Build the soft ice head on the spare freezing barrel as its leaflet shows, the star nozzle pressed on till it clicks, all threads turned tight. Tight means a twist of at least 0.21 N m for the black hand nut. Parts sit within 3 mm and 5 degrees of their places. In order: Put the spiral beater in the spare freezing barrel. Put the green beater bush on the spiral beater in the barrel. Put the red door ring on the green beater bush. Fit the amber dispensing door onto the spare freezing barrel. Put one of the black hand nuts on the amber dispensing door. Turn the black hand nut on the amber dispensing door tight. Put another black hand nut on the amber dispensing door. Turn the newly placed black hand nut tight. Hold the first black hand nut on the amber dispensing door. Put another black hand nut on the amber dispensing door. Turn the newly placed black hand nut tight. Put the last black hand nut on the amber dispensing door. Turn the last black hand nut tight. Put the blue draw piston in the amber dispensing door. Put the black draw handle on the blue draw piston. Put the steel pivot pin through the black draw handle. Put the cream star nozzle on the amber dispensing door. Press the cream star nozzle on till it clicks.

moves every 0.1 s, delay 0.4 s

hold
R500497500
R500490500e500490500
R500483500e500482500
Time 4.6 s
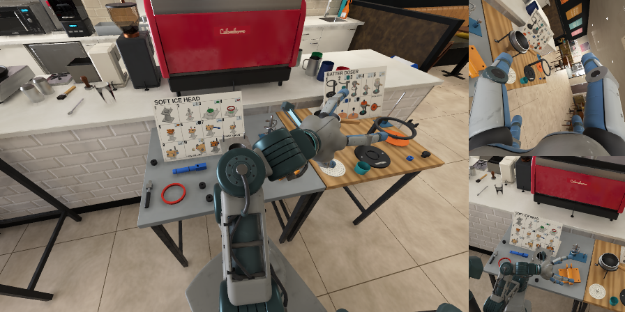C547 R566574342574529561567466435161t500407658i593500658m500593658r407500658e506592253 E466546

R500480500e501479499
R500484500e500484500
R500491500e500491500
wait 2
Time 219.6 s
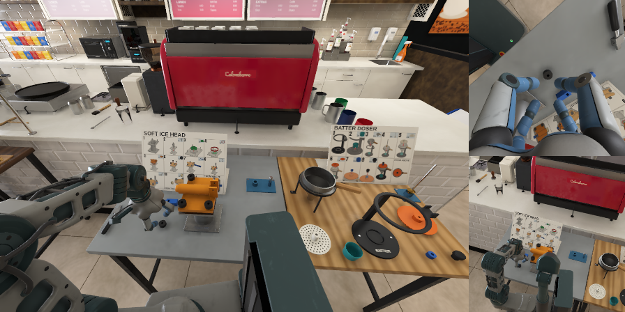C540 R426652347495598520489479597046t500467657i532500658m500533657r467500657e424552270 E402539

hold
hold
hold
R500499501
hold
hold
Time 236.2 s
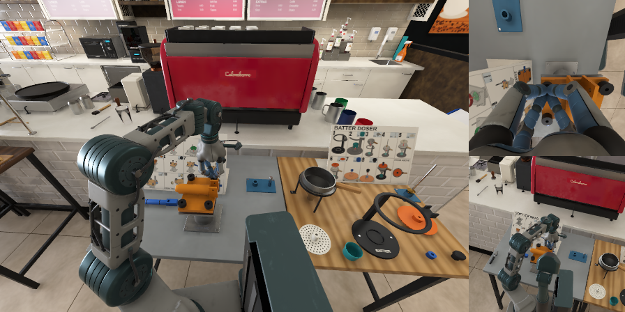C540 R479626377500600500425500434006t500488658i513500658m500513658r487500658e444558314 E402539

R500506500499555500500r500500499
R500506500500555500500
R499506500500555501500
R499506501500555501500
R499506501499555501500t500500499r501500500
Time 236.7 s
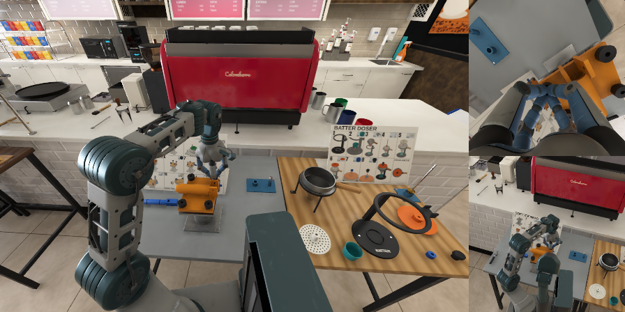C540 R479627377500600500400500499006t500488658i513500658m500512658r488500658e444558314 E402539

R499506501499555500500m500499499
R499506501500555500500i499500499
R499506501500554500500i499500500
R500506501500554501500
R499506501500555501500t500502499i495500498m500495498r505500498
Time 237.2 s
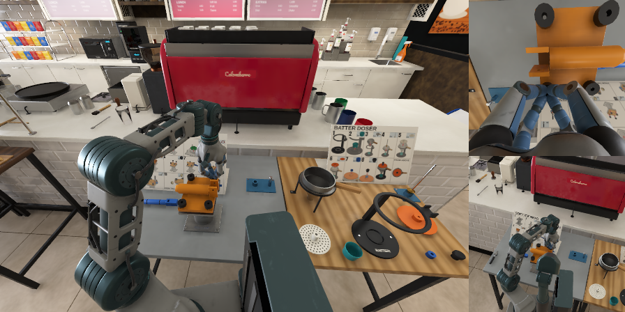C540 R479627377500600500445500583006t500488658i512500658m500512658r487500657e444558314 E402539

R499506500500555501500t500507496i489500494m500489494r511500494
R499506500500555501500t500511494i483500490m500483490r518500490
R500505500500555501500
R500505500500555501500t500511494i482500489m500481489r518500489
R499505500500555501500t500497501i502500501m500502501r498500501
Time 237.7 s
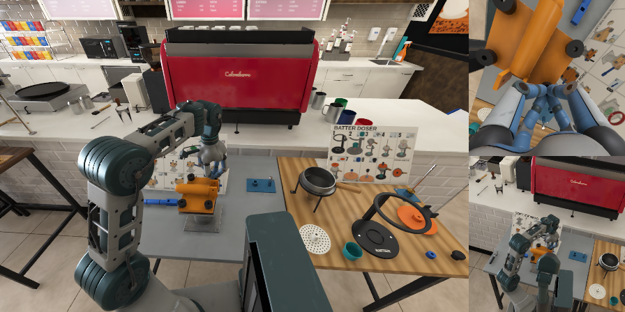C540 R479627377500600500540499592006t500488657i512500657m500512657r487500657e444558314 E402539

R499505500499555500500t500502499i494500497m500494497r506500497
R499505500499555500500t500508496i486500492m500486492r514500492
R499505500500555501500t500514491i477500485m500477485r523500485
R499505500500555501500t500515491i476500484m500476484r524500484
R499504500500555500500t500514492i477500485m500477485r523500485
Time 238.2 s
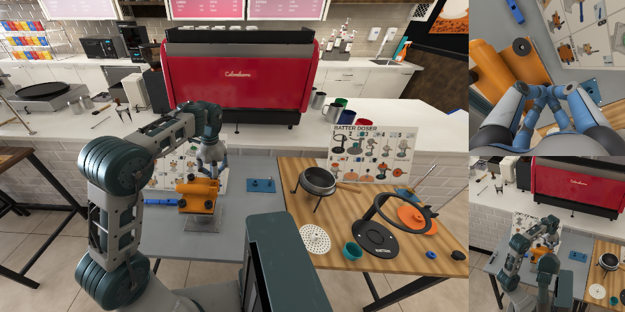C540 R479627377500600501599500516002t500489656i510500656m500510656r490500656e444558314 E402539

R499504500500555500500t500514492i476500484m500476484r524500484
R499504500500554500500t500515491i475500483m500475483r525500483
R499504500500554501500
R499503500500551501500r524500483e501504501
R499499500500533500500i476500483
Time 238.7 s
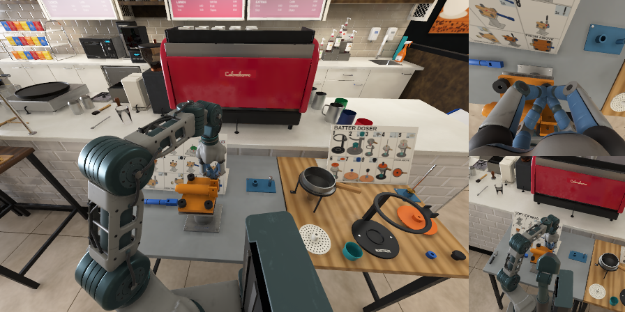C540 R479627377500600500567500426000t500490655i509500655m500510655r491500655e444558314 E402539

R498494500500509500500t500512492i479500486m500479486r521500486
R499494500500481500500t500506497i488500493m500488493r512500493
R500497500500458500500t500499500i497500498m500497498r503500498
R500500500500448500500t500498501i500500499m500500499r499500500
R500500500500446500500i500500499m500500499
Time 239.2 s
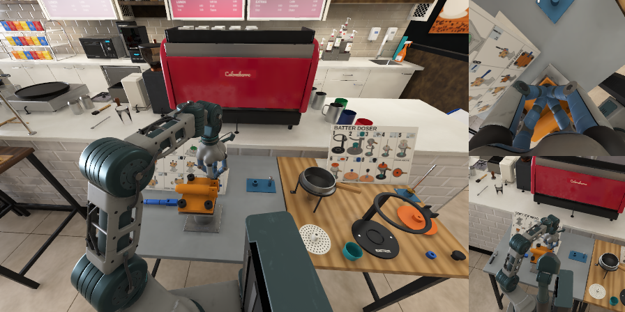C540 R479627377500600500487500401000t500490655i509500655m500510655r491500655e444559314 E402539

R501500500500446500500i499500499r501500499
R501500500500446500500m500498499
R500500500500446500500r502500499
R500500500500446500500i498500499
R500500500500445500500
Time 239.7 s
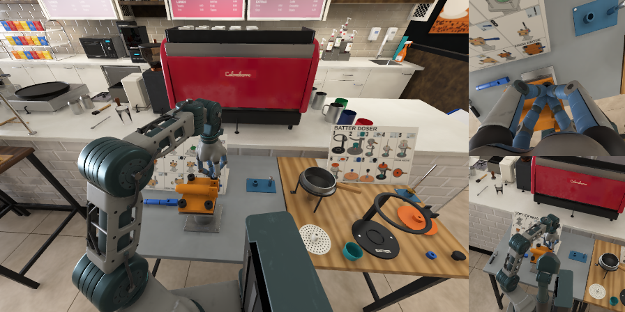C540 R479626377500600500553500415006t500487656i512500656m500512656r488500656e444558313 E402539

R500500500500445500500t500501500i497500499m500497499
R500500500500446500500r503500499
R500500500500446500500
R500500500500446500500
R500500500500446500500m500497499
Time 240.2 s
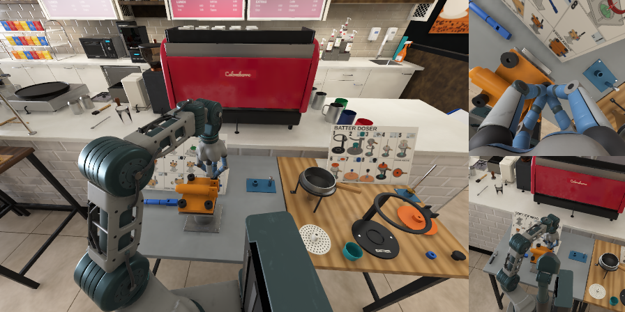C540 R479626377500600501600500499006t500487656i512500656m500512656r488500656e444558313 E402539

R500500500500446499500t500502499
R500500500500446499500i496500499m500496499r503500499
R499500500499446500500
R500500500499446500500
R500500500500446500500
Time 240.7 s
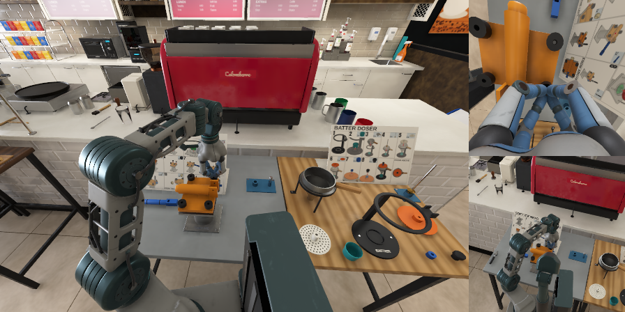C540 R479626377499600501555500583006t500488657i512500656m500512656r488500656e445558314 E402539

R499500499500446500500
R500500499500446500500
R500500500500446500500
R500500500500446500500
R500500500500446500500e499502500
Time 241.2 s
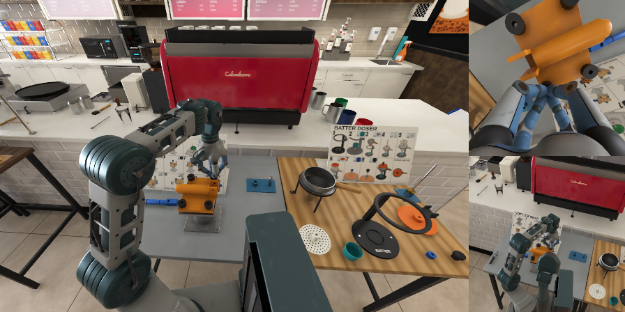C540 R479626377500600500460500592005t500488656i511500657m500512657r488500657e445558314 E402539

R500500500500446500500
R500500500501446500500
R500500500501446500500
R500500500500449499500
R500500500500468499500
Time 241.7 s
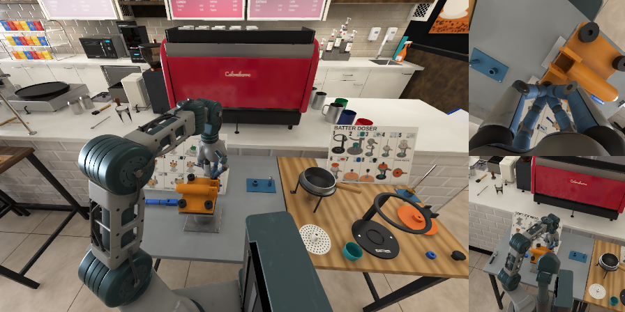C540 R479626377500600499401500516005t500488656i511500657m500512657r488500657e445558314 E402539

R500500500500488500500
hold
hold
R500505500
R500510500500504500500
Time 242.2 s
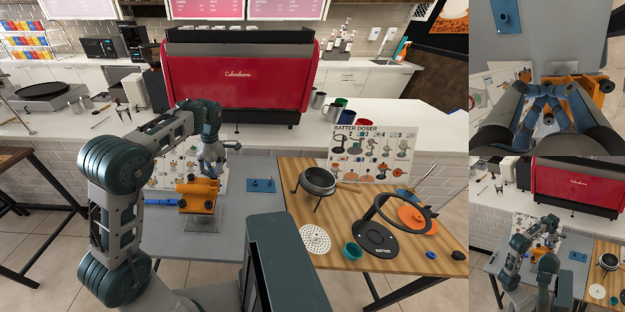C540 R479626377500600500424500435005t500488656i511500657m500512657r488500657e444557314 E402539

R500508500500523500500
R499505500500542500500
R499505500500552500500
R499505500500555500500
R499505501499555500500
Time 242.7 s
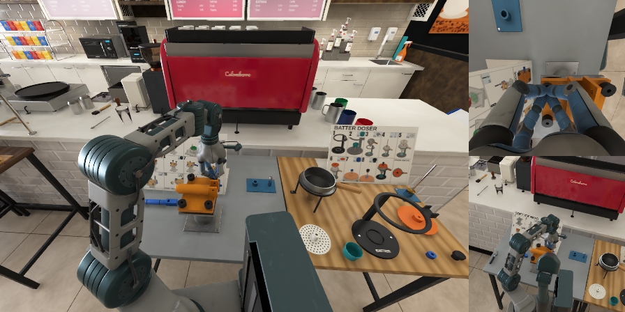C540 R479627377500600500424500435005t500488656i511500657m500511657r488500657e444558314 E402539

R499505501499555501500i497500499
R499505501500555500500
R499505501500555500500t500504499i493500497m500493497r507500497
R499505501500555500500t500510494i484500490m500484490r517500490
R499505501500554500500t500516491i476500484m500476484r525500484
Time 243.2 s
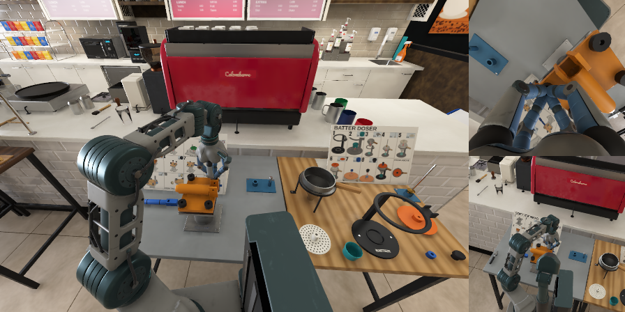C540 R479627377500600500402500518005t500488656i511500656m500511656r488500657e444558314 E402539

R499505501500554500500t500514491i477500485m500477485r522500485
R500504500500555501500r522500485
R500504500500555501500t500514492i477500485m500477485r523500485
R499504500500555501500t500515491i476500484m500476484r524500484
R499504501500555500500i475500483m500475483r525500483
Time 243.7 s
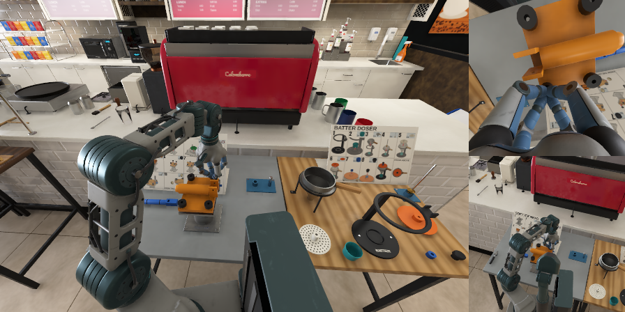C540 R479628377500600500462500593001t500490655i509500655m500510656r490500656e444558314 E402539

R499504500499555500500
R499504500500555501500
R499504500500555501500
R499504500500555500500
R499504500499554500500t500513492i478500486m500478486r521500486
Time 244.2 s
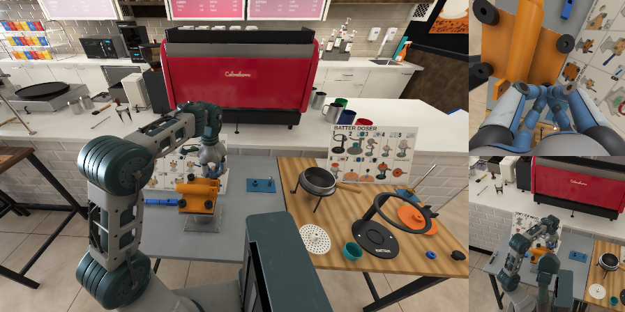C540 R479628377500600501557499582000t500490655i509500655m500510655r491500655e444558314 E402539

R499504501500554501500t500507496i487500492m500487492r512500492
R499504501500555501500t500512492i479500486m500479486r520500486
R499504500500555500500t500515491i476500483m500475483r524500483e499503500
R499504500500555500500t500517490i473500482m500473482r527500482e499504500
R499504499500555500500t500518489i471500479m500470479r529500479
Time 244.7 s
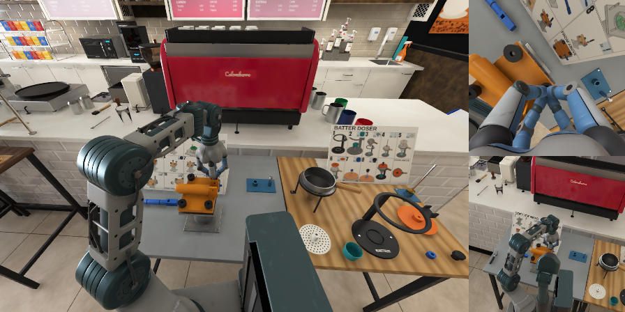C540 R479628377500600500599500487001t500490655i509500655m500510655r491500655e444558314 E402539

R499504500500555501500t500519488i470500478m500470478r529500478
R498504500500555501500t500518489i471500479m500471479r529500479
R498503500500551500500i472500480r528500480
R498499500500532500500t500517489m500472480r527500480
R498494500500509500500t500516490i473500481m500473481r526500481
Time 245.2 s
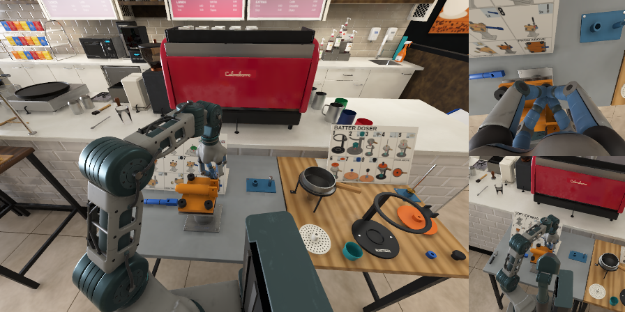C540 R480628377501600500551500414000t500490655i509500655m500510655r491500655e444559314 E402539

R500494500500480500500t500511493i480500487m500480487r519500487
R500497500500458500500t500505497i489500493m500489493r511500493
R500500500500448500500t500499500i498500499m500498499r502500499
R500500500500446500500t500498501i501500500m500501500r499500500
R500500500500446500500
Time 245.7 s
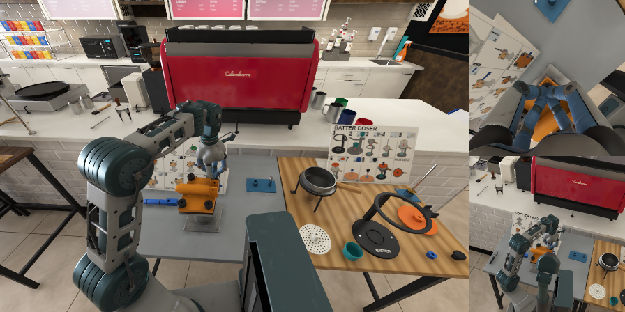C540 R479627377500600500487500401000t500490655i509500655m500510655r491500655e444558313 E402539

R500500500500446500500m500499499
R500500500500446500500
R500499500500446500500
R500500500500445500500i498500499m500498499
R500500500500445500500r502500499
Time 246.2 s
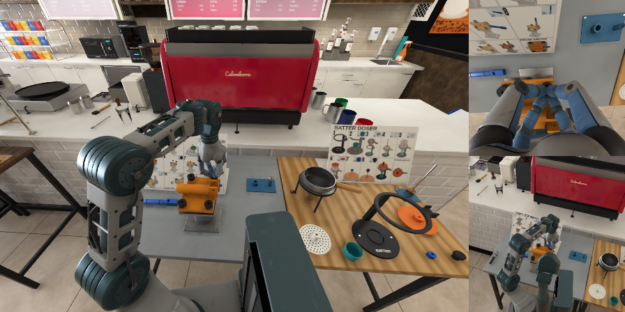C540 R479626377500600500569500427006t500487656i512500656m500512656r488500656e444558313 E402539

R500500500500446500500
R500500500499446500500
R500500500499446500500t500501500m500497499
R500500500500446500500
R500500500500446500500i497500499r503500499e499502500
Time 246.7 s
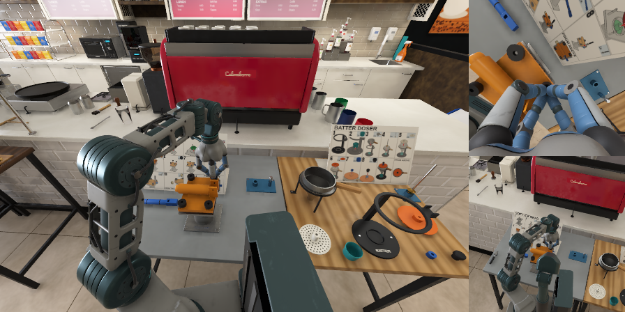C540 R479626377500600501596500528006t500487656i512500656m500512656r488500656e445557313 E402539

R500500500500446500500
R499500500500446500500t500501499
R500500500500446500500t500502499m500497499
R500500500500446500500
R500500500500446499500
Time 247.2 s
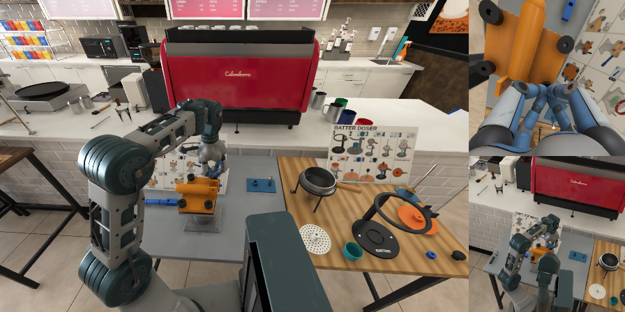C540 R479626377500600500538500593006t500487657i512500656m500512656r488500656e444558314 E402539

R500500500500446499500
R499500500500446500500i497500499m500496499r503500499
R500500500500446500500
R501500500500446500500
R500500500500446500500
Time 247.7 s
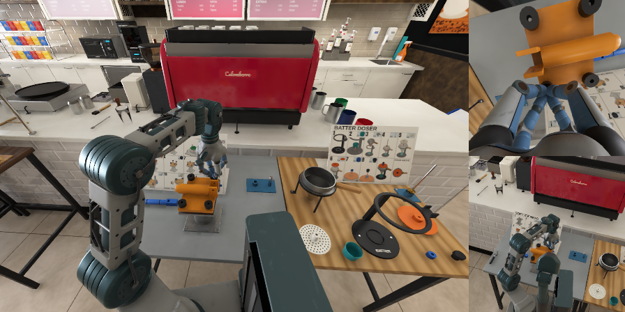C540 R479626377500600500443500582006t500488656i511500656m500512657r488500656e445558314 E402539

R499500500500446500500
R500500500500446500500e498503499
R500500499500450500500
R500500499500468500500
R500500500500488500500
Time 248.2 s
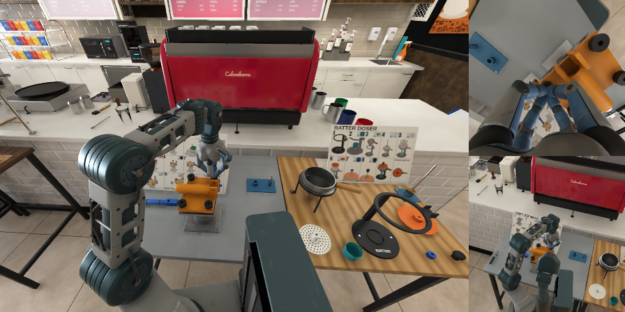C540 R479626377500600500401500487005t500488656i511500657m500512657r488500657e445557314 E402539

hold
hold
hold
hold
R500506500
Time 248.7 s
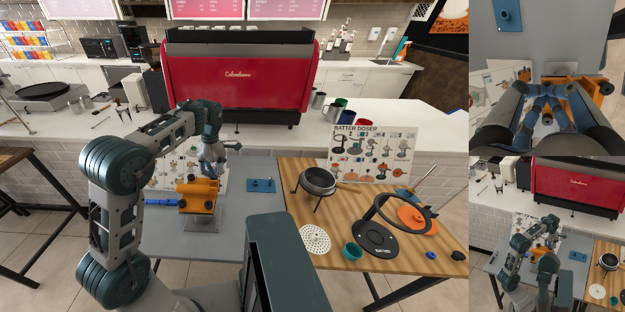C540 R479626377500600500425500434005t500488656i511500657m500512657r488500657e444558314 E402539

R500512500500503500500
R500510500500522500500
R501508500500542500500
R501508500500553500500
R500508500500555500500t500508496i488500493m500488493r512500493
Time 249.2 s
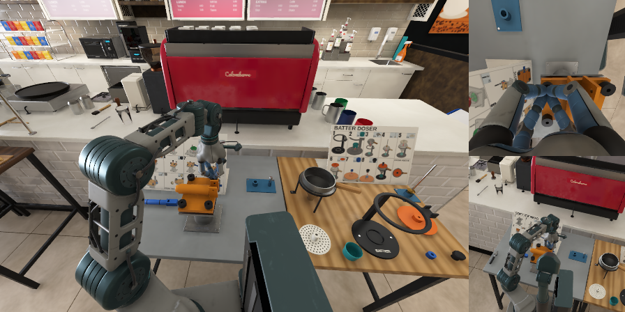C540 R479628377500600499424499435005t500488656i511500657m500511657r489500657e444558314 E402539

R500508500499555500500t500514492i478500486m500478486r522500486
R500508501499555500500t500517490i474500483m500474483r526500483
R501507501499555500500i474500482m500474482r526500482
R501507500500555500500t500517489i473500481m500473481r527500481
R501507500500555500500
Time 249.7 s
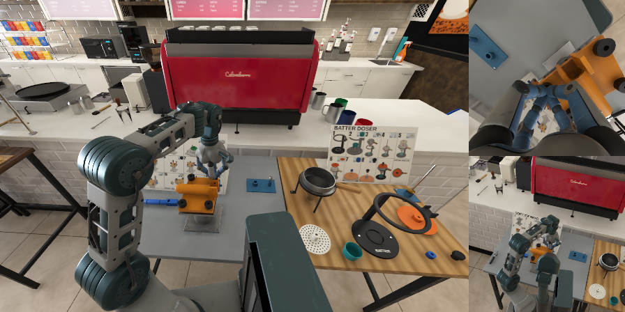C540 R479628377500600501400500508003t500489656i510500656m500510656r490500656e444558314 E402539

R501507500499555501500t500516490r526500482
R501507500499556501500t500517490r527500481
R500507500499555500500i473500481m500472481
R500507500499555500500
R500507500499555501500
